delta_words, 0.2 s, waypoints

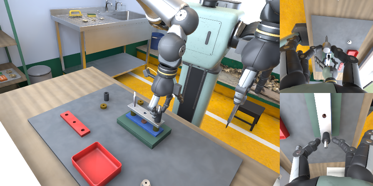R 103 396 505, 0 100 1, 68 0 73, 31, tips 0 -26 145, 23 100 131, 0 23 147, -23 102 129. L 283 238 391, -1 100 0, -68 0 -73, 20, tips 0 21 145, 23 -78 145, 0 -17 146, -23 -78 145. Base. Camera 532, 5 54 84, 100 -8 0

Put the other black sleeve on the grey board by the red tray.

R down 8 tipaway 0 close 25t500508500i500502498m500490500r500500500 L right 1 up 1 ccw 1 close 14t500488496i500499500m500520491r500499500 B500500500
